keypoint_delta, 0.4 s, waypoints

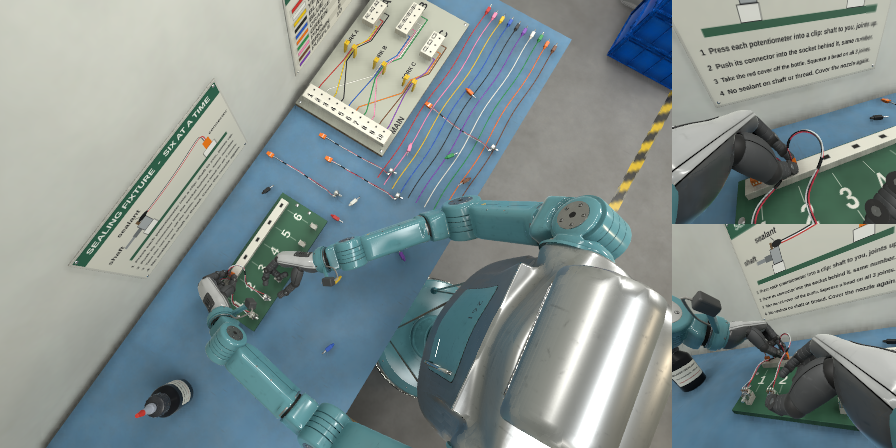R -157 1066 56, -53 51 -68, -80 -2 61, 18, tips 15 24 124, 15 70 125, 6 44 74. L -277 1088 88, 23 84 49, 87 5 -50, 0, tips 15 -37 124, 17 -53 126, 7 -45 62. Base. Camera 1139, 0 98 20, 100 0 0

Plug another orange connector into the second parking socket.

R499500500504501498497501503t499500501i500501500m500499500 L501508501504502495496502500t502476491i503523489m500500500 B499500500
